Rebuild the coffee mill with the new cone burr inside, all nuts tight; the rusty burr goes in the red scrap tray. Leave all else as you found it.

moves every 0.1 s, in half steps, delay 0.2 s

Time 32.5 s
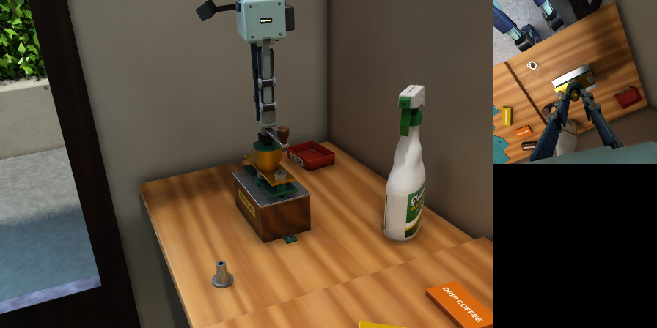C526 R504566437500600500494500600029e437464390

R500500500500620500500
R500500500500618500500
R500500500500618500500
R500500500500616500500
R500500500499618498500
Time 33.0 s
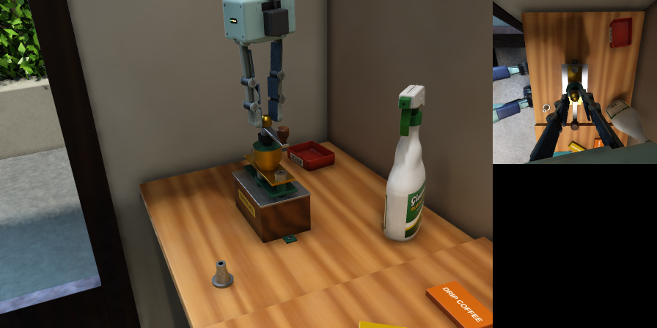C526 R504566437500600501587500549029e434465395

R500500500499618498500
R498500501500616500500
R500500500500612500500
R500500500500600500500
R500500500500564500500
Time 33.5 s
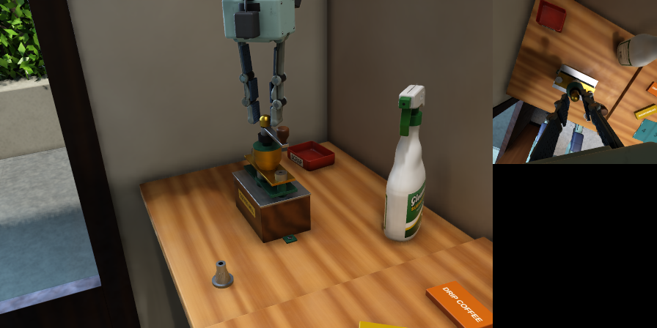C526 R504566438500600501583500444029e431465400

R500500500500524500500
hold
hold
R500500500500500500481
hold
hold
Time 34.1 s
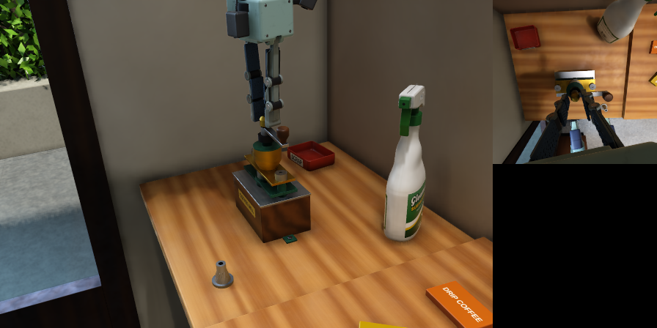C526 R504566438500600501555501417029e429466403

hold
hold
hold
R500500500500484500500
R500500500500446500500
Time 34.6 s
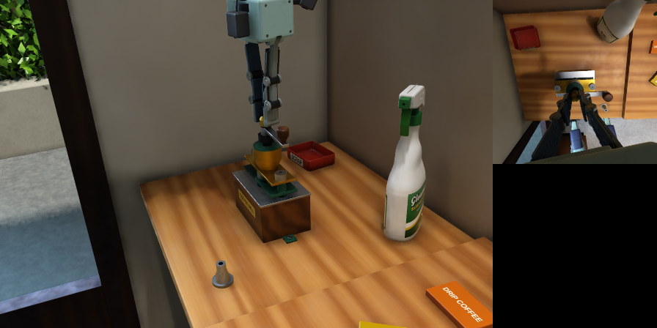C526 R504566438500600501555501416019e429466403

R500500500500412500500
R500500500500392500500
R500500500500386500500
R500500500500382500500
R500500500500382500500
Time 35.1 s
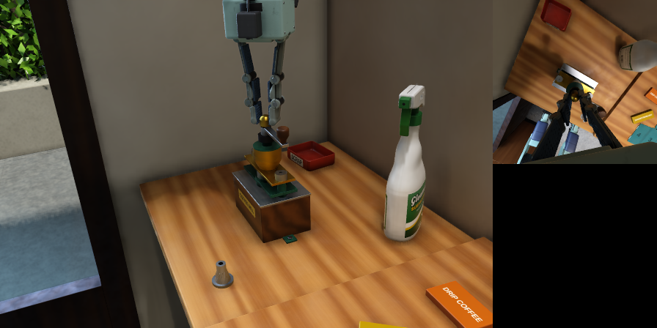C526 R504566438500600500596500471019e431465400

R500500500500382500500
R500500500500382500500
R502500499498382501500
R502500499500382503500
R502500499501382502500
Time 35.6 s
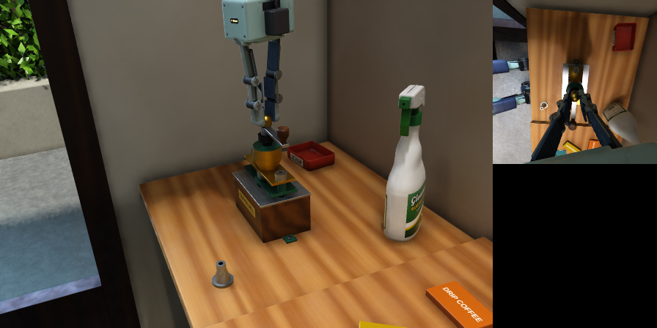C526 R504565438500600500569500572019e434464395

R503500500500382500500
R503500500500382500500
R503500500501382502500
R501500502500384500500
R501500502500382500500
